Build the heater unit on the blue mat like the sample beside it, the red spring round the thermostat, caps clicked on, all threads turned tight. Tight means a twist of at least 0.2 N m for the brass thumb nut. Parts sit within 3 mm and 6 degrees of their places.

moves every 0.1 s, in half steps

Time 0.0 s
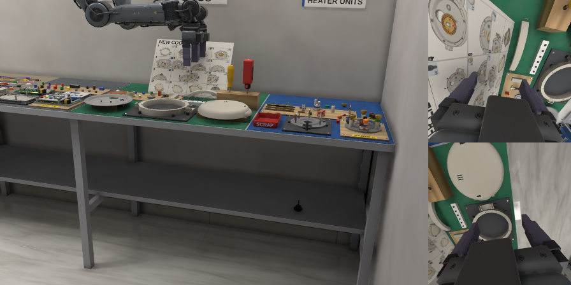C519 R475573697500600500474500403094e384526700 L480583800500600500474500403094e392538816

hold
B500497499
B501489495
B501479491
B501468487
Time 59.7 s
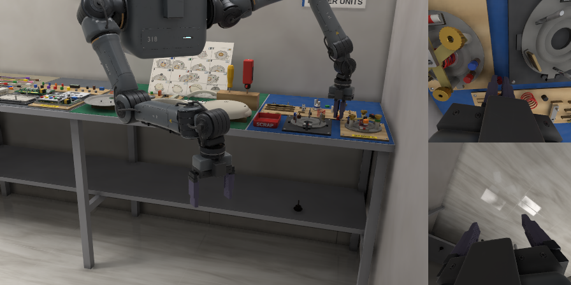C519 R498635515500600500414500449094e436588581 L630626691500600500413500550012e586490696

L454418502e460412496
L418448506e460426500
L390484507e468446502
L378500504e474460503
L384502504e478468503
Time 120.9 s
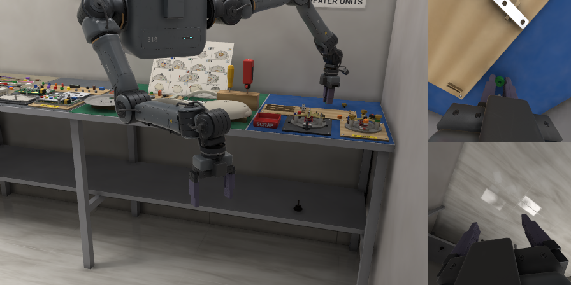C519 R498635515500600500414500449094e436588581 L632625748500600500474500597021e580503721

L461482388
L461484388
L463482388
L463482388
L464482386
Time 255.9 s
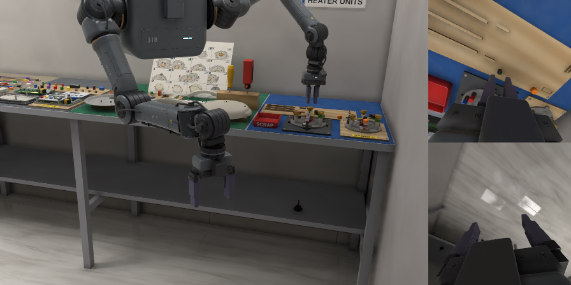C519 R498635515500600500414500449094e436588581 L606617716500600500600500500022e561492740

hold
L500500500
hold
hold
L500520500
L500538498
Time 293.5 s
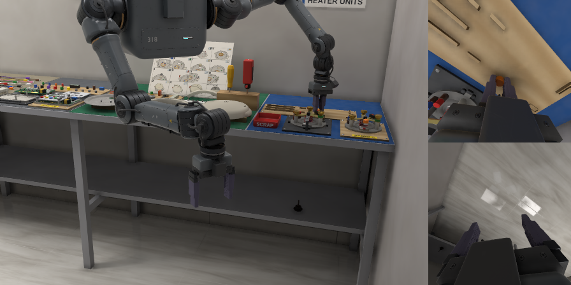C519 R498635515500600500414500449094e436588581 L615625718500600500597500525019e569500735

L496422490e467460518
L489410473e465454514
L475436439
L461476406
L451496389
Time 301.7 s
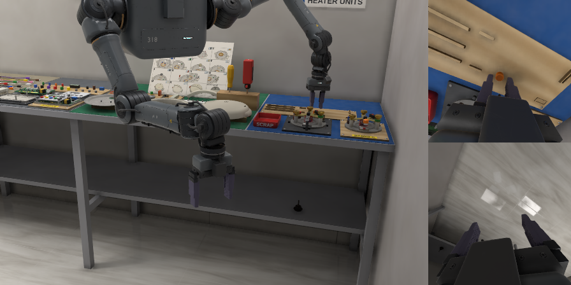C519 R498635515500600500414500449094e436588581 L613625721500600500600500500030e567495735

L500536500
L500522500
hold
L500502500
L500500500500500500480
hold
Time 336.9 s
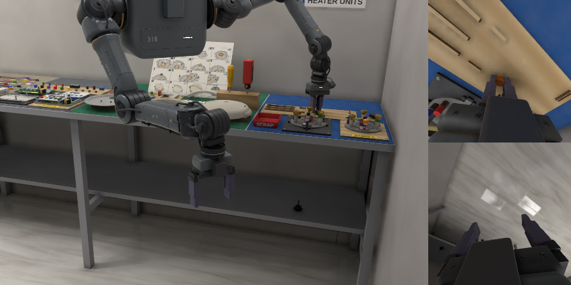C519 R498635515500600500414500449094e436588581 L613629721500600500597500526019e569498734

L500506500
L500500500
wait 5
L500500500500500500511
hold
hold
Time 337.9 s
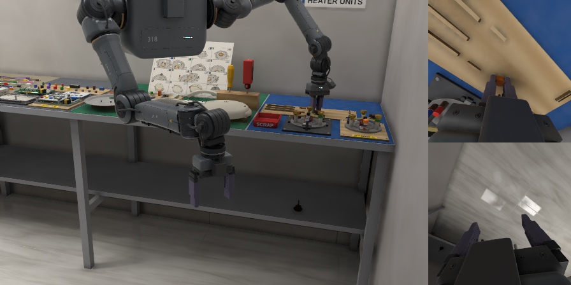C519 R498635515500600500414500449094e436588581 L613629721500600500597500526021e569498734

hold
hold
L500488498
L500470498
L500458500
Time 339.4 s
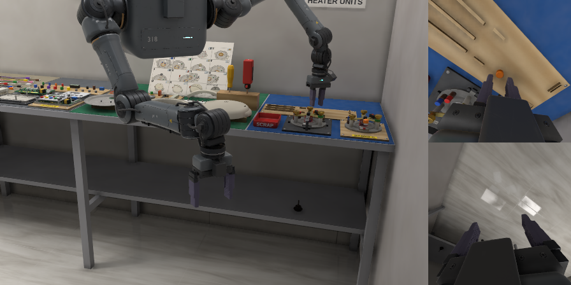C519 R498635515500600500414500449094e436588581 L613622721500600500597500526030e566492735

L500548502
L500538500
L500522500
hold
L500502500
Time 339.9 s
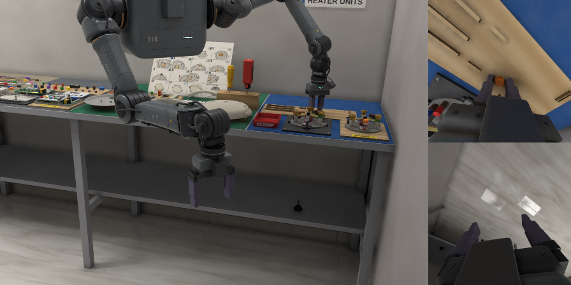C519 R498635515500600500414500449094e436588581 L613629722500600500597500526030e570498733

L500500500500500500480
hold
L500500500
hold
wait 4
L500476500e488490509
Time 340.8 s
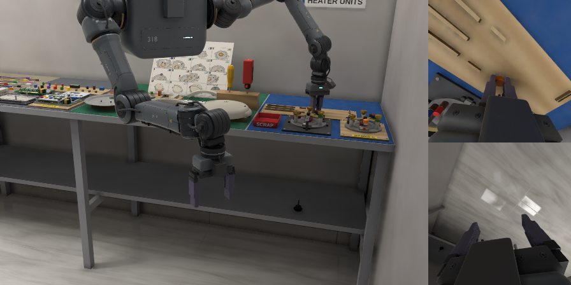C519 R498635515500600500414500449094e436588581 L613629722500600500597500526019e570498733

L498450496
L495428484
L486420461
L475444429
L465480402500502502500
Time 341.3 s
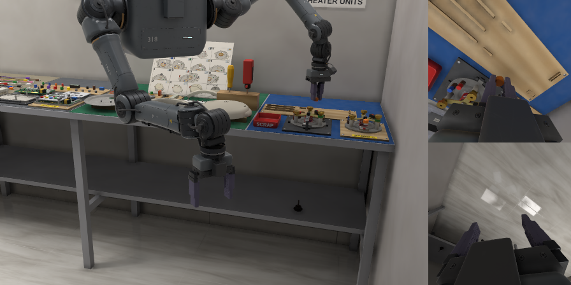C519 R498635515500600500414500449094e436588581 L610612713501600500597499526019e563488736

L459500390e516520495
L459502388
L461500388
L459500388500502500500
L461502392
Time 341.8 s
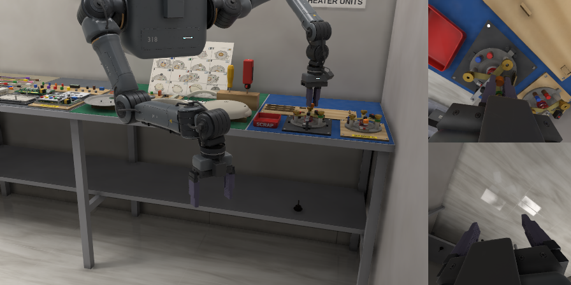C519 R498635515500600500414500449094e436588581 L598612682500600500597500525019e570495732

L463502400
L468500412
L475500429
L484502453500502500500
L491504472
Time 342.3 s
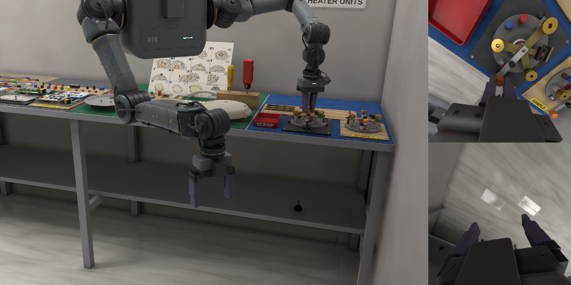C519 R498635515500600500414500449094e436588581 L590612660500600500597500524019e579509724

L497504486
hold
hold
L500502502
hold
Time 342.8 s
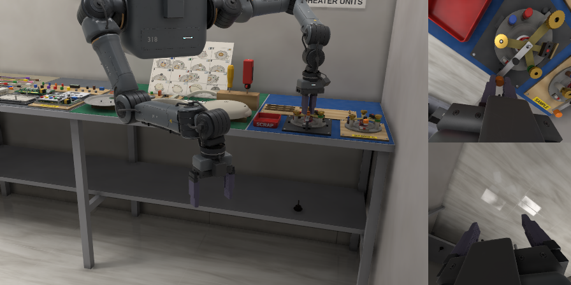C519 R498635515500600500414500449094e436588581 L590613658500600500597500524019e580511723

hold
L502476508
L507460522
L523476561e466448536
L535502598e454438544
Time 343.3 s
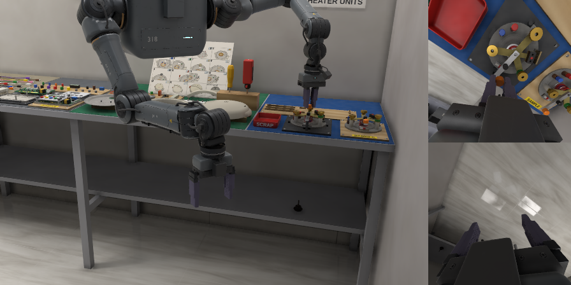C519 R498635515500600500414500449094e436588581 L593608668500600500597500524019e576504727

L540512614498498500500e450438540
L542516618
L544516618
L542514616500498500500
L542514616
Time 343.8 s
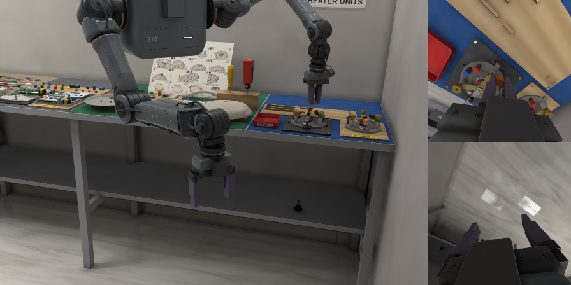C519 R498635515500600500414500449094e436588581 L605612700500600500597500525019e565490735

L540516614
L535522600e496508508
L528530577e504516504
L516538543e514522497
L505540516
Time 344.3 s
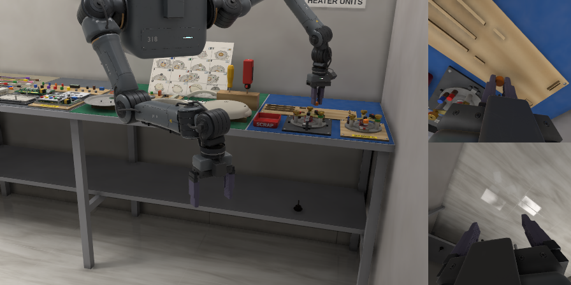C519 R498635515500600500414500449094e436588581 L613619721500600500597500525019e565492736

L500528500
L500512500
hold
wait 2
L500502498
L500506500
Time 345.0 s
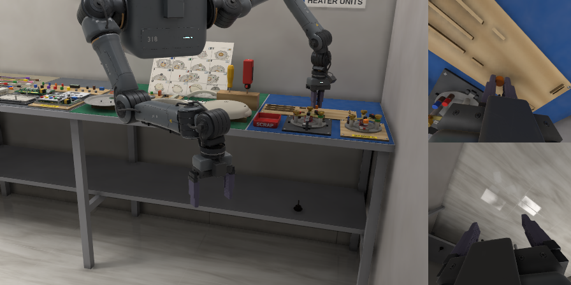C519 R498635515500600500414500449094e436588581 L613623721500600500597500525019e567495735

L500510500
L500510500
L500510500
L500510500
L500510500
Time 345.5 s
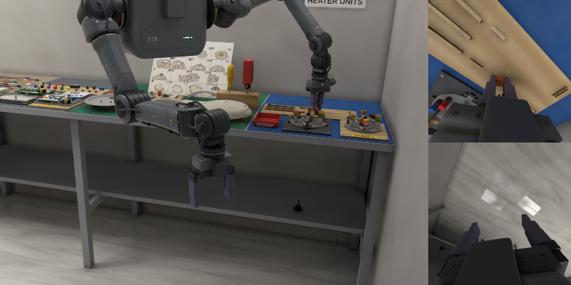C519 R498635515500600500414500449094e436588581 L613626721500600500597500525019e568496735

L500510500
L500510500
L500510500
L500510500
L500510500
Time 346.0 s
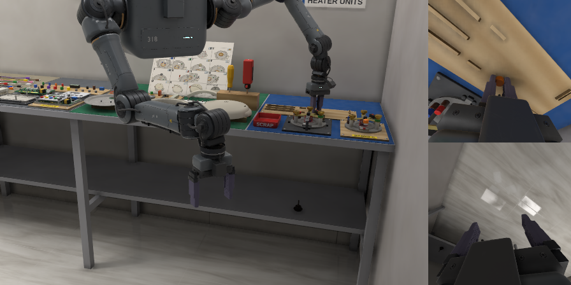C519 R498635515500600500414500449094e436588581 L613628721500600500597500525019e569498734

L498508500
hold
L500500500
hold
hold
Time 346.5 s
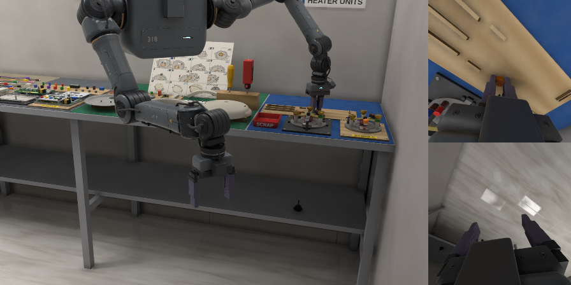C519 R498635515500600500414500449094e436588581 L613629721500600500597500525019e569498734

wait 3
L498500500500500500511
hold
L500500500
hold
hold
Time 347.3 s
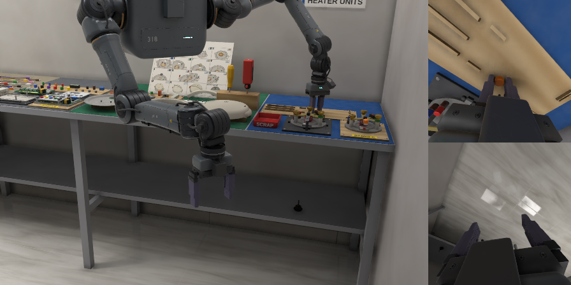C519 R498635515500600500414500449094e436588581 L613629721500600500597500525030e569498734

hold
L500490500
L500472500500498500500
L500458500
L500452500
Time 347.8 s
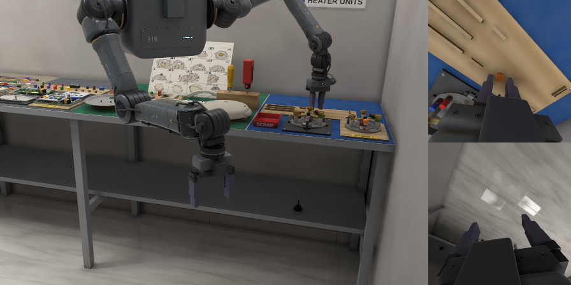C519 R498635515500600500414500449094e436588581 L613625721500600500597500526030e567495735

L500458500
L500470500
L500484500
L498494500
L500498500
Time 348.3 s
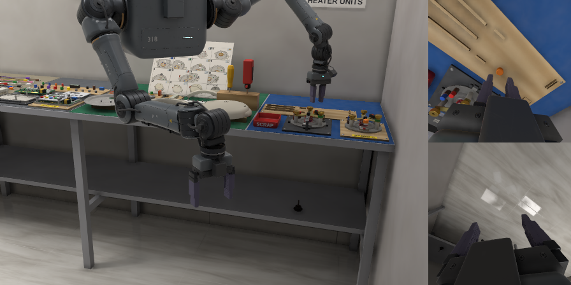C519 R498635515500600500414500449094e436588581 L613617721500600500597500526030e564490736

hold
hold
hold
L500520500
L500540500
L498548500
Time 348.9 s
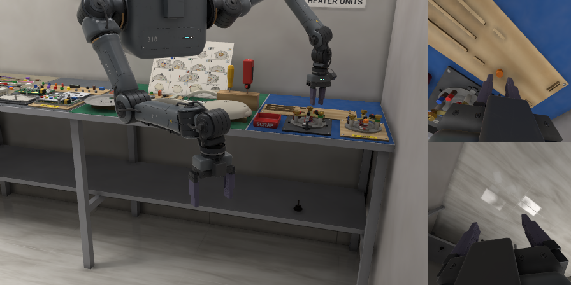C519 R498635515500600500414500449094e436588581 L613619721500600500597500526030e566493735

L500546500
L500536500
L500522500
L500510500
hold
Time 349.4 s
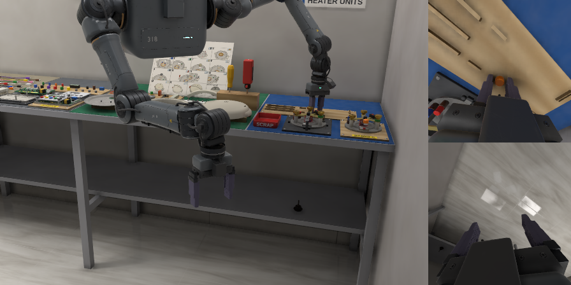C519 R498635515500600500414500449094e436588581 L613629721500600500597500526030e570498733

hold
L500500500500500500480
hold
hold
hold
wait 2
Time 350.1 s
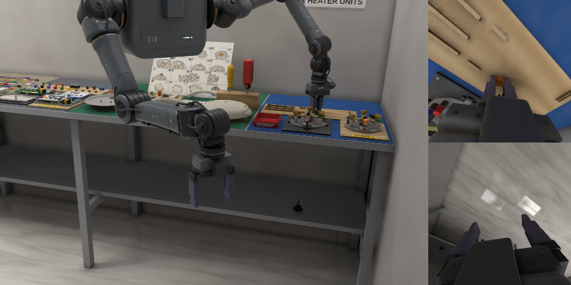C519 R498635515500600500414500449094e436588581 L613629721500600500597500526019e570498733

hold
hold
L500476500e488488509
L498450498e477472513
L495428484e469458513
L486420463e467454510
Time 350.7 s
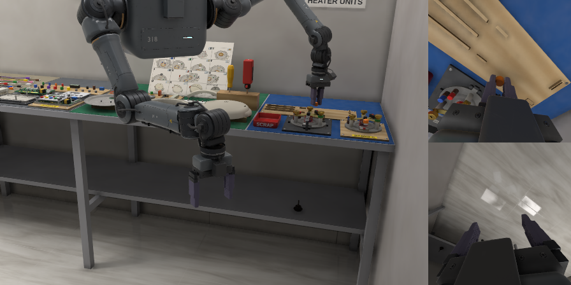C519 R498635515500600500414500449094e436588581 L612617718500600500597500526019e565492736

L475444429e482472503
L465480402e504500496
L459500388500502502500
L459502388
L459502390
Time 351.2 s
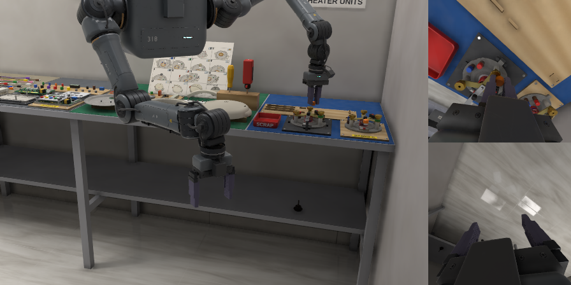C519 R498635515500600500414500449094e436588581 L602612691500600500597500525019e566491734

L459500390
L461500392500502500500
L465500400
L468500414
L475502431
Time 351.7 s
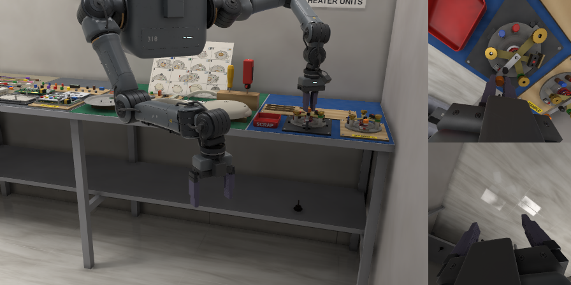C519 R498635515500600500414500449094e436588581 L592612666500600500597500525019e577504727

L482504453
L489504471
L497504486
L500502496
hold
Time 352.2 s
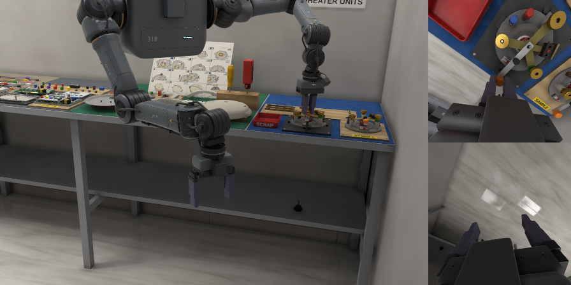C519 R498635515500600500414500449094e436588581 L590613658500600500597500525019e580510723

hold
hold
L502478508
L509460522
L523476561e466452534
L535502598e454442544
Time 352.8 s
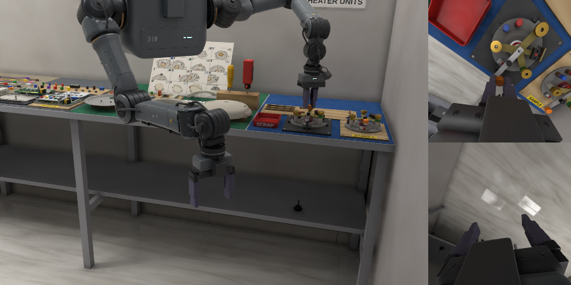C519 R498635515500600500414500449094e436588581 L592608665500600500597500525019e576504727

L540514614
L542514618
L542514618500498500500
L542516618
L542516616
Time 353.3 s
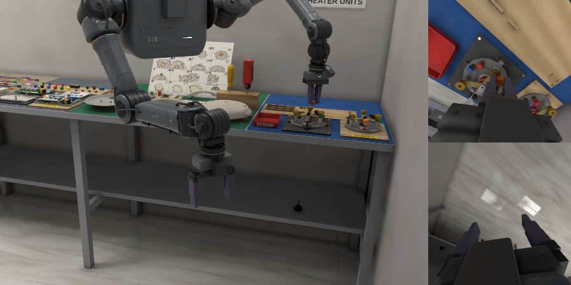C519 R498635515500600500414500449094e436588581 L604612697499600500597501525019e565490735

L541516612e485492511
L535520598
L528530577500498498500
L516538545
L505540514
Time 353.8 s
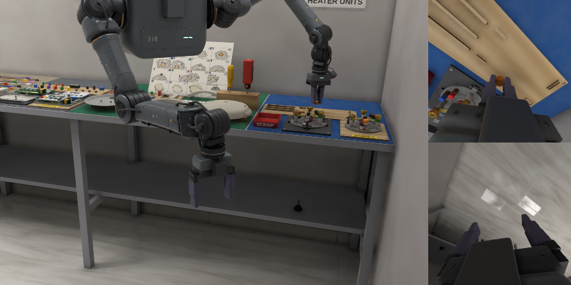C519 R498635515500600500414500449094e436588581 L613619721500600500597500526019e565492736

L500528500
L500512500
hold
hold
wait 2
L500504500
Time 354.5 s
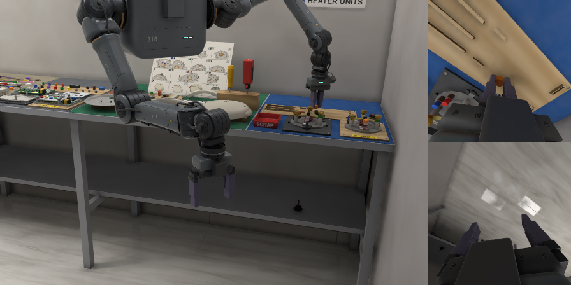C519 R498635515500600500414500449094e436588581 L613623721500600500597500526019e567494735

L500510500
L500512500
L500510500
L500508500
L500510500
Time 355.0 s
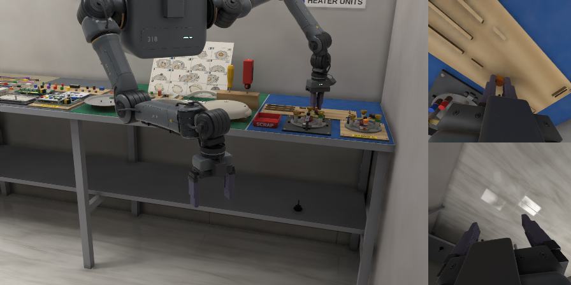C519 R498635515500600500414500449094e436588581 L613626721500600500597500526019e568496735

L500510500
L500510500
L500510500
L500510500
L500510500
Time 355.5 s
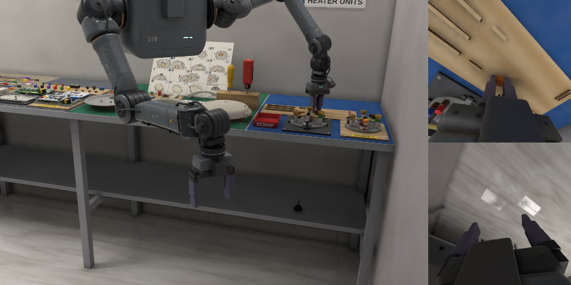C519 R498635515500600500414500449094e436588581 L613628721500600500597500526019e569498734

L500510500
hold
L500500500
hold
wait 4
L500500498500500500511
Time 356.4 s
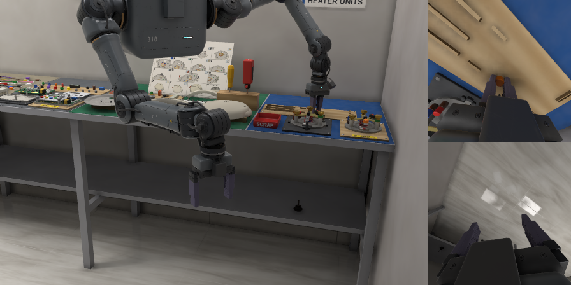C519 R498635515500600500414500449094e436588581 L613629721500600500597500526019e569498734

hold
hold
hold
hold
hold
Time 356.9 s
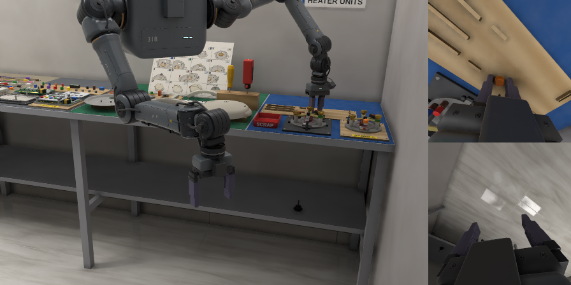C519 R498635515500600500414500449094e436588581 L613629721500600500597500526030e569498734

L500494500
L500476500
L500460500
L502452502
L500454500
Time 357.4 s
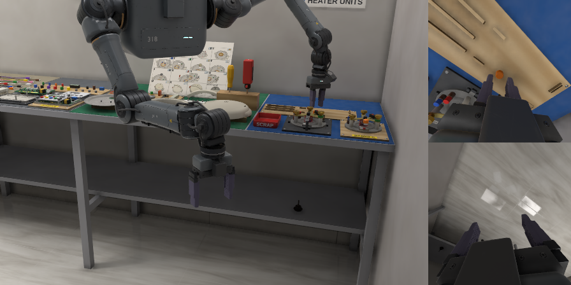C519 R498635515500600500414500449094e436588581 L613620721500600500597500526030e566493735

L500466500500500502500
L500482500
L500492500
hold
hold
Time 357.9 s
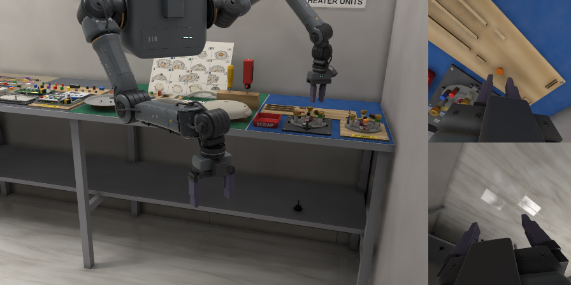C519 R498635515500600500414500449094e436588581 L613616721500600500597500526030e565490735

L500520500
L500540500
L498548498
L500548500
L500536500
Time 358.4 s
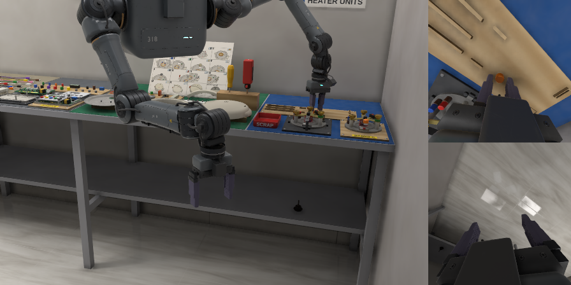C519 R498635515500600500414500449094e436588581 L613627721499600500597501526030e569496734

L500522500
L500510500
hold
hold
L500500500500500500480
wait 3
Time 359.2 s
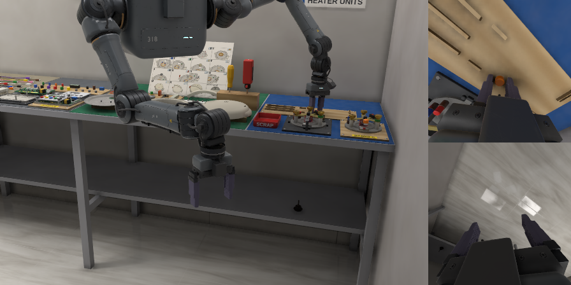C519 R498635515500600500414500449094e436588581 L613629721500600500597500526030e570498733

hold
hold
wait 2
L500476500e488488509
L498450498e475470515
L495426484e467456514
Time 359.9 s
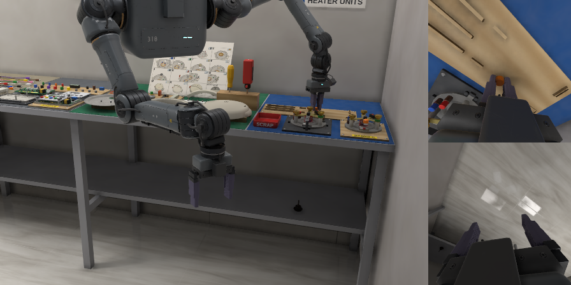C519 R498635515500600500414500449094e436588581 L612624721500600500597500526019e567495735

L488418461500502500500
L475446429
L465482402
L459498390
L459500388
